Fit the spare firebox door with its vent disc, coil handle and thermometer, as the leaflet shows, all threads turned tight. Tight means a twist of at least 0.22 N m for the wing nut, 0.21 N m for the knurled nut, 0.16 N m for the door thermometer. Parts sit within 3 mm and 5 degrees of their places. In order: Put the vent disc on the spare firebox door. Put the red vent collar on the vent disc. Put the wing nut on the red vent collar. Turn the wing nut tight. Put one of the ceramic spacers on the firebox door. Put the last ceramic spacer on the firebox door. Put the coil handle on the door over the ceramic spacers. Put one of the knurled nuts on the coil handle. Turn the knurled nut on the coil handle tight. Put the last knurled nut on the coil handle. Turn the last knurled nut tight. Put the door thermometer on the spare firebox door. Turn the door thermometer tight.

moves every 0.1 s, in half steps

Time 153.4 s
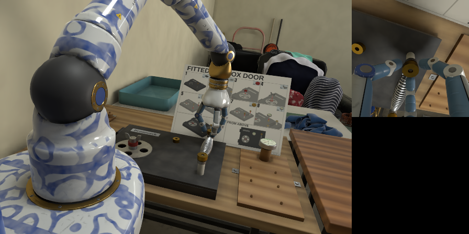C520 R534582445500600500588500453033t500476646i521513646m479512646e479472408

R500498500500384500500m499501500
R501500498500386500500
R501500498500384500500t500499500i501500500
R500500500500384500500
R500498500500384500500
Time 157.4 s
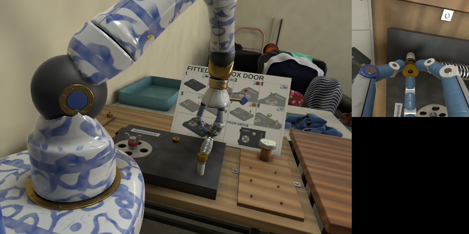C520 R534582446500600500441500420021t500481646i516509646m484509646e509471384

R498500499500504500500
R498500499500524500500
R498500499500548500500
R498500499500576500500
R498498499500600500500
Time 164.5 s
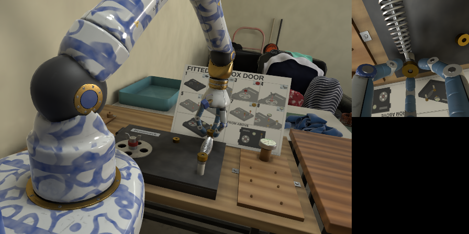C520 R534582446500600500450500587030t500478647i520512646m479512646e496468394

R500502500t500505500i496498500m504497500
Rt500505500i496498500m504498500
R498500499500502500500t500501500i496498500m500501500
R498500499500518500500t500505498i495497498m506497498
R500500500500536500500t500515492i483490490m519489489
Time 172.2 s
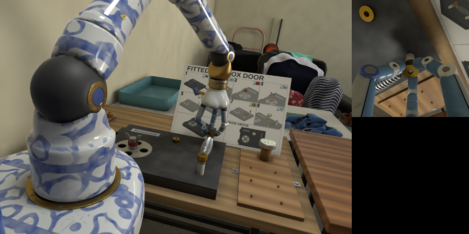C520 R533583446500600500598500518020t500482645i517503646m486513646e483470405

R501498498500514500500t501523487i464496478m524472477
R501498498500516500500t501523487m524471477
R501498498500514500500t501523487i464498478m523470477
R501498498500512500500t501523487i464499478m523469477
R502498497500512500500
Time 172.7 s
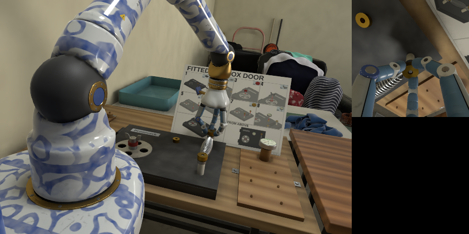C520 R533583446500600500600500507020t500483645i517502645m486514646e482471406

R502498497500512500500t501523487i463501478m522467477
hold
R502498497501508498500t501523487i463503478m521466476
hold
Rt501523487i462504479m521465476
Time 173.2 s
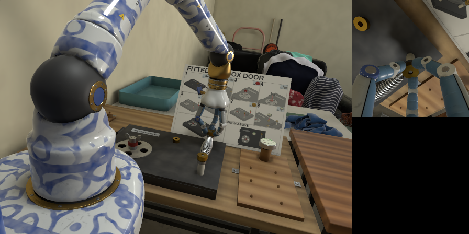C520 R533583446500600500600500500020t500483645i517502645m486514646e481471406

Rt501523487i462505479
Rt501523486m521464475
R501498496500498500500t501518491i469503485m518471482
R501496496500480500500t500506497i489499496m508492496
R502496497500462500500t500499500i501500500m501501500
R502496497500454500500t500499500m500501500
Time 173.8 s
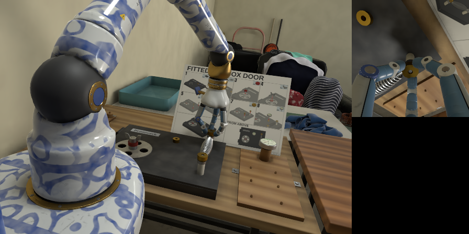C520 R534582446501600500599499515023t500481646i518503646m484513647e482470405

R501498498499452502500t500499499i501501499m499502499
R500500497499452502500t500499499i501501499m499502499
R500502497500454500500t500496500i504504500m496502500
R500500500500454500500t500495500i504507500m495500500
R500500500500454500500t500495501i503508500m495499500
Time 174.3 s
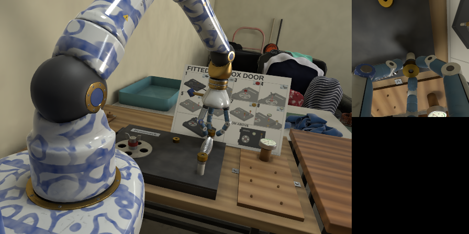C520 R534582445500600500584500554032t500476646i522508646m481515646e486469403

R500500500500470500500t500498501i501505500m497498500
Ri500502501
Ri499501501
hold
Rt500502500i497499500m501499500
R500498500t500505500i495497500m503498501
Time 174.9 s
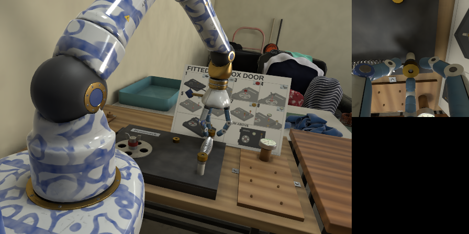C520 R534582445500600500576500565036t500474646i523513647m478513646e486469402

R499498502500498500500
Rt500505500i495497500m504497500
R500502500t500505500i495497500m505497500
Rt500505500i495497500m503498500
Rt500505498i493496497m507496497
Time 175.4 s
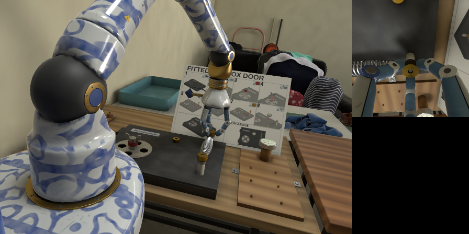C520 R533582446500600500575500566025t500481647i517510648m481511648e486469402

R500500500500502500500t500514492i480489487m519489488
R500500500500508500500t500523486i470483477m530483478
R500500500500518500500t500525485i468482475m531482476
R500498500500528500500i469482476m530482478
R500498500500530500500t500524486
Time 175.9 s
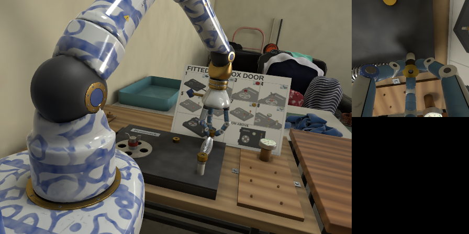C520 R534583445500600500584500554021t500482646i517508646m485510645e486469403

R499498502500530500500i468484476
R499498502500528500500m527482480
R500498503500526500500
R499498504500524500500i464487476m524480480
R499498504501524498500
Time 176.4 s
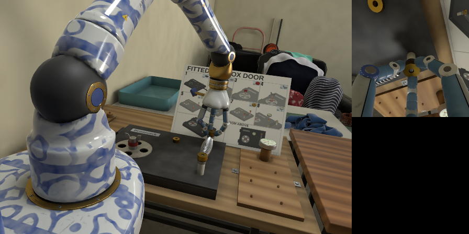C520 R534583445500600499594500533021t500482646i519505646m487512645e485470404

R499498504501524498500i463490476m523479481
R500498503500522500500
R501498498500520500500t501521488i468493480m523477482
R501498498500518500500t501517491i472497485m518479486
R501498498500518500500t501520489i469496482m520476483
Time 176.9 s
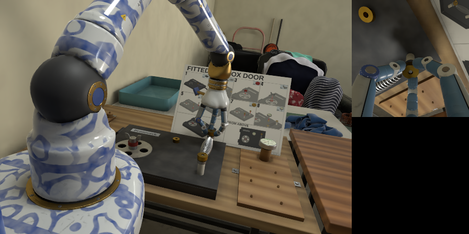C520 R533583446500600500599500515020t500483645i517503646m486514646e483470405

R501498498500516500500t501522488i466495479m523474480
R501498498500514500500t501523486i464496477m524472478
R501498498502514501500t501523486m523472478
R501498498502514501500t501523486i464498477m523471478
R501498498500512500500t501523487m522470478
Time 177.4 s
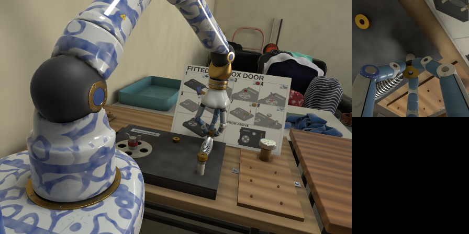C520 R533583446500600500600500503020t500483645i516502645m486515645e483471406

R501498498500512500500t501523487i464499477m521469478
R502498497501512498500t501522487i464500478m521468478
R502498497501510498500
R502496497500508500500t501523487i463502478m521467477
Rt501523487i463503478m520466477
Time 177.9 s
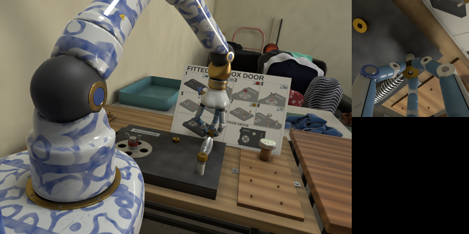C520 R533583446500600500600500497020t500483645i516502645m486514646e482471406

Rt501522487i463504478m520465477
Rt501523487i462504478
Rt501523487i462505478m520464476
R502498497500500500500t501517491i469503485m518471483
R501496496500482500500t500506497i489499496m507492496
R501496496500462500500t500499500i501500500m500501500
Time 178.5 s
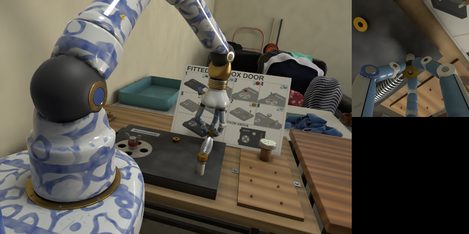C520 R533583446500600500600500503021t500483645i517502646m485514646e482471406

R502496497500452500500t500499500i501501500m500501500
R501496498500452500500t500499499i501501499m499501499
R501498498500452500500t500499499i500501499m499502499
R501500498500452500500t500497499i502501499m497503499
R500500500500450500500i502501499m497502500
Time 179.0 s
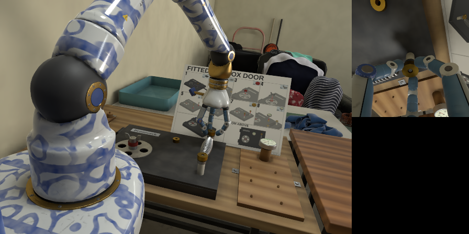C520 R534582446500600500590500545028t500478645i520505646m483516645e485469403

R500500500500450500500t500498500m498501500
R500500500500468500500t500501500
hold
hold
hold
Rt500501502i495505502m500494501
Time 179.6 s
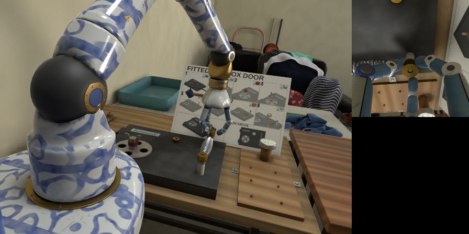C520 R534582446500600500576500564031t500478645i522505645m481517645e487469402

R498498499500498500500
R498500499t500502501i495503501m501495501
Rt500504500i495499500m503497500
R500502500t500505500i499500500m504497500
Rt500504498i494496497m505496497
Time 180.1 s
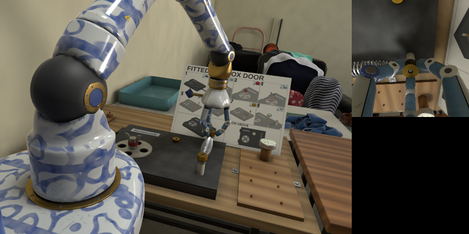C520 R534582446500600500576500565025t500480647i518510647m482511647e487469402

R500502500500502500500t500513493i482489489m517490490
R500502500500508500500t500519489i474485483m525485484
R500500500500518500500t500518491i476487485m522487486
R500498500502528501500m521487487
R500498500502532501500e487504510
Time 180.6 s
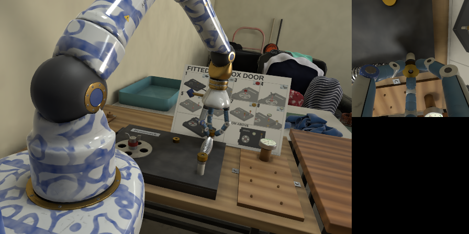C520 R534583445500600500585500553022t500482646i518508646m484511645e486469402

R499498502500530500500t500519490i473487483m523485485
R499498502498526499500t500522488i469486480m524483483
R499498502500526500500t500524486i465486476m526480480
R499498502500526500500
R499498504500524500500i464488477m524480481
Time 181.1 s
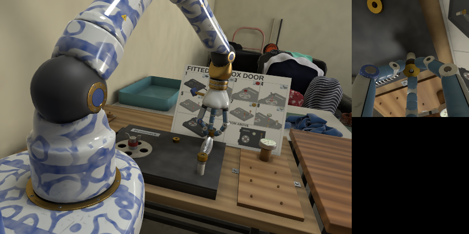C520 R533583445500600500595500532021t500482646i519505646m487512645e484470404

R500498503500522500500i464489476m523479481
R500498500500520500500i466490477m525477479
R501498498500520500500i466492478
R501498498500520500500
R501498498500518500500i465494478m524474479
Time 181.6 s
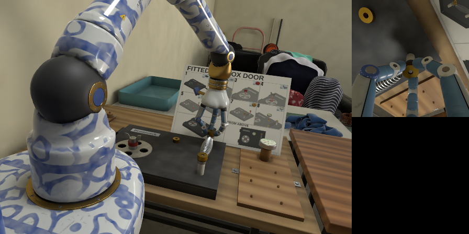C520 R533583446500600500599500514020t500483645i517503645m486514645e482471406

R501498498501516498500
R501498498501514498500t501523487i465496478m523472479
R501498498500514500500
R501498498500514500500t501523487i464498478m522471478
R501498498500512500500t501523487m521470478
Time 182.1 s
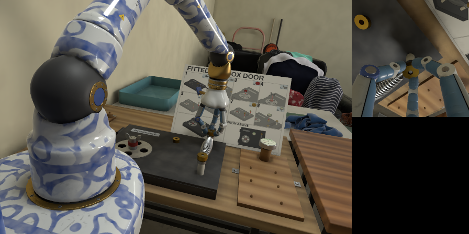C520 R533583446500600500600500502020t500483645i516502645m487515645e481471406

R501498496502512501500t501523487i464500478m521469478
R501498496502510501500
R502498497500510500500t501522487i463501478m521467477
R502498497500508500500
Rt501522487i463503478m520466477
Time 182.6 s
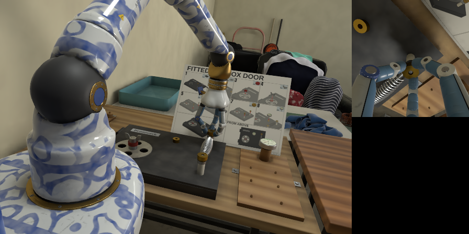C520 R533583446500600500600500496020t500483645i516502645m486515645e481471407

Rt501522487m520465477
Rt501522487i462504478
Rt501522487i462505478m519464476
R501498496500500500500t501517491i469503485m517471483
R501496496500482500500t500506497i489499496m507492496
R501496496500462500500t500499500i501500500m501501500
R502496497500454500500t500499500m500501500
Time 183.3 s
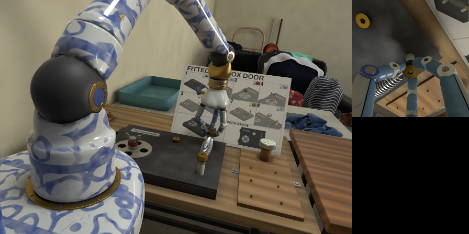C520 R533583446500600500599500510022t500482645i518503646m484514646e482470406

R501498498500452500500t500499500i501501500m500502500
R501500498500452500500t500499499i500501499m499502499
R501500498500450500500t500496499i504504499m496502499
R501500498500450500500t500494500i504507499m495500500
R500500500500452500500t500494501i504508500m496498501
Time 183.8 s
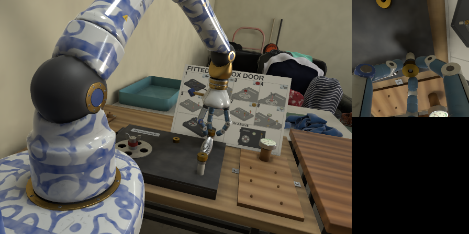C520 R534582446500600500585500552032t500476645i522507645m481516646e485469403

R500500500500468500500t500498501i501505501m497498501
Rt500500501m498498501
hold
hold
R500498500t500502500i498500500m503498500
Rt500505500i496498500m505497500
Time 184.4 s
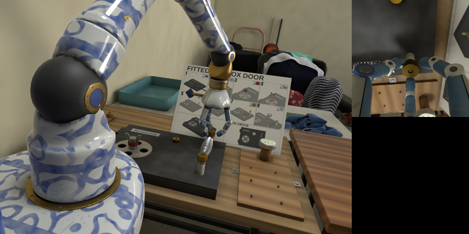C520 R534582446500600500577500564036t500475646i523512646m478513647e486469402

R500498500500498500500i496498500
R500500500t500505500i496498500m505497500
Rt500505500i496498500m505497499
Rt500500501i496498500m501499499
R498500499500504500500t500501500i499500500m503498499
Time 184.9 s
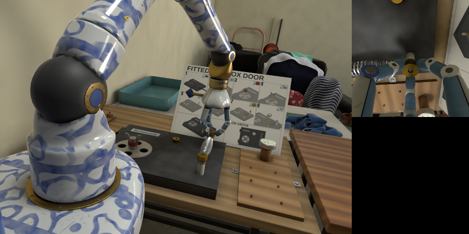C520 R534582446500600500576500565025t500480647i518510647m482511647e486469402

R500502500500508500500t500511495i488493494m515491493
R500500500500518500500t500519490i479488487m524486486
R499500502500526500500t500519490i477487486m525485485
R499500502500530500500i477488486m523485485
R499498502500530500500t500521489i474487483m525484483
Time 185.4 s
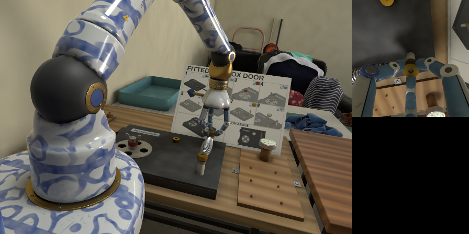C520 R534583445500600500587500550022t500482646i518508646m485510646e485470403

R499498502500528500500t500523487i470487480m527481480
R498498503500526500500t500525485i467486477m528479477
R498498503500524500500i466487477m527479478
R498498503500524500500i465488477m526479478
R499498504500522500500m526478478
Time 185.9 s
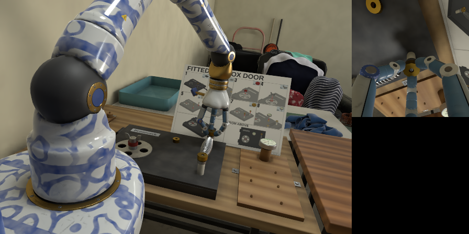C520 R534583445500600500596500529021t500482646i520506646m487511646e484470404

R499498504500522500500
R499498504501522498500
R499498504501520498500i465489477m525478478
R499498504502518501500
R499498504502518501500i464490477
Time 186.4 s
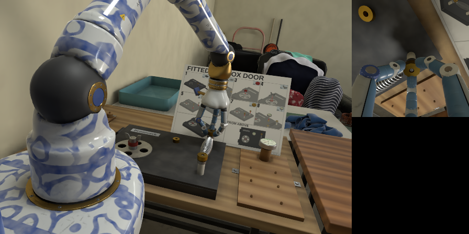C520 R533583445500600500599500513021t500482646i520506646m487511646e482470405

R499498504500518500500
R500498503500516500500t501525486i464491477m525476478
R502498501500512500500t501524486i465492478m527475477
R500498500500510500500
R500498500500512500500t501524486i465494478m527474477
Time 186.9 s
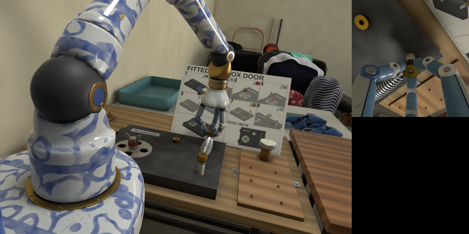C520 R533583446500600500600500501020t500483645i517505645m485512646e482471406

R501498498500512500500
R501498498500508500500t501523486i465495477m526472476
R501498498500506500500
Rt501523486i464497477m525471476
hold
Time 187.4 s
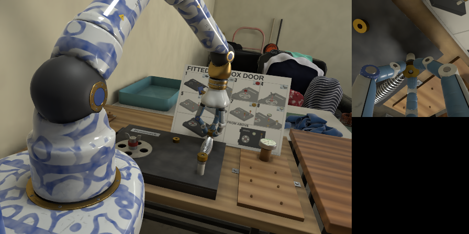C520 R533583446500600499600500495020t500483645i517505645m485512646e481471407

hold
R501498498502506501500t501523487i464498478m525470476
R501498498502512501500
R501498498501514498500t501523487i463499478m525469476
R501498498501514498500
R501498498500514500500t501523487i463500478m524468475
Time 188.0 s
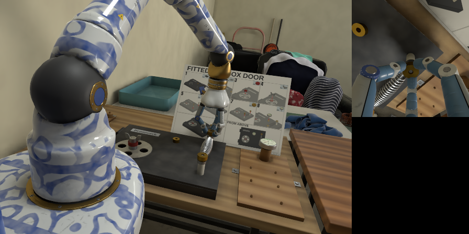C520 R533583446500600500599500488020t500483645i517505645m485513647e481471407

R501498498500516500500t501523487i463501478
R500498497502516501500t501523487
R501498496502514501500t501523487i463502478m525468475
Rt501522487m525467474
Rt501523487i463502478
